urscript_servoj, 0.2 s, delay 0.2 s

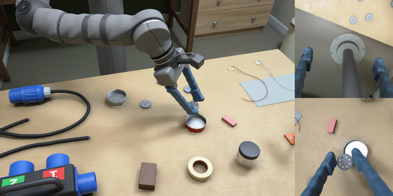R joints 61 15 -62 71 83 -79 33, 684 21 65, 30 42 -85, 61 -78 -17, 33. L joints 99 39 -79 122 -118 124 -138, 396 126 286, 0 0 -100, 0 -100 0, 124. Camera 1101 -325 589, -65 31 -69, 43 90 0
servoj([1.0564, 0.2578, -1.0748, 1.2405, 1.4493, -1.3739, 0.5764]) # right
rq_move(187) # right
servoj([1.7345, 0.6852, -1.3875, 2.1363, -2.0623, 2.1650, -2.4094]) # left
rq_move(0) # left

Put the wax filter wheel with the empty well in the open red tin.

servoj([1.0564, 0.2279, -1.0495, 1.1487, 1.4222, -1.3022, 0.5250]) # right
rq_move(192) # right
